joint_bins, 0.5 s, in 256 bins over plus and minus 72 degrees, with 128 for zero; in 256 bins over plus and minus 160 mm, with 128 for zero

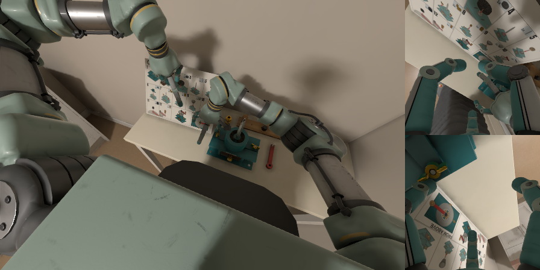R joints 67 -3 -76 83 -139 109 103, 417 153 122, -15 21 -96, -54 80 26, 121, tips 0 -65 147, 61 35 147, -61 35 147. L joints 117 59 -109 123 -124 98 14, 471 305 299, 31 6 -95, 90 -34 28, 78, tips 0 19 146, 17 -10 147, -90 -52 134. Torso joints 480. Base. Camera 90 30 641, 49 19 -85, 37 -93 0

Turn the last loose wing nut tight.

125 131 126 145 124 131 139 226 128 124 129 128 128 128 128 128 128 128 129 128 128 128 128 128 141 128 128 128 128 128 128 128 128 128 128 128 128 128
